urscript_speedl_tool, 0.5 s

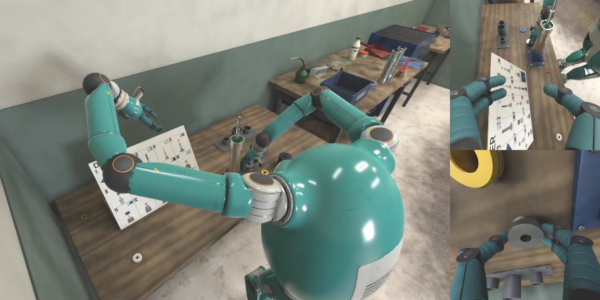R 172 897 921, -15 95 28, -89 0 -45, 49, tips 0 -33 145, 12 34 147, -12 33 146. L -222 511 717, 55 77 34, 53 -1 -85, 57, tips 0 37 136, 12 -37 137, -12 -37 137. Base. Camera 921, 3 66 75, 100 -5 0

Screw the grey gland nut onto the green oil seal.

speedl(in_tool([-0.048, 0.001, -0.140, 0.04, -0.01, 0.11]), a=5) # right
rq_move(186) # right
set_thumb([0.000, 0.006, -0.001]) # right
set_index([0.000, -0.006, -0.003]) # right
set_middle([0.000, -0.005, -0.001]) # right
speedl(in_tool([0.000, -0.001, 0.000, 0.00, 0.00, 0.00]), a=5) # left
rq_move(139) # left
set_thumb([0.000, 0.000, 0.000]) # left
set_index([0.000, 0.000, 0.000]) # left
set_middle([0.000, 0.000, 0.000]) # left
set_base([0.000, 0.000, 0.000])
